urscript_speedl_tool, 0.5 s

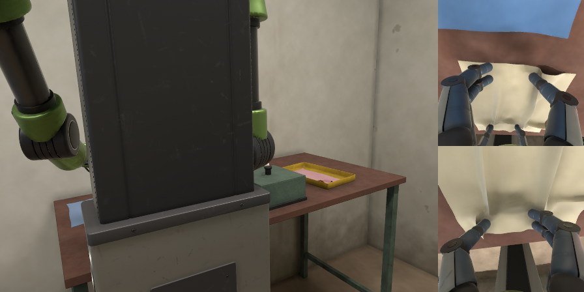R -275 457 878, 1 100 1, 90 -1 43, 67, tips 0 -44 145, 12 36 146, -12 43 146. L -358 448 1055, -1 100 -1, 90 1 43, 61, tips 0 39 146, 12 -39 147, -12 -38 147. Base. Camera 474, -1 20 98, 100 4 0

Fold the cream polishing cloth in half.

speedl(in_tool([0.001, 0.000, 0.001, 0.00, 0.00, 0.00]), a=5) # right
rq_move(216) # right
set_thumb([0.000, 0.032, -0.006]) # right
set_index([0.000, -0.020, -0.004]) # right
set_middle([0.000, -0.027, -0.004]) # right
speedl(in_tool([0.000, 0.000, 0.000, 0.00, 0.00, 0.00]), a=5) # left
rq_move(133) # left
set_thumb([0.000, 0.000, 0.000]) # left
set_index([0.000, 0.000, 0.000]) # left
set_middle([0.000, 0.000, 0.000]) # left
set_base([0.000, 0.000, 0.000])
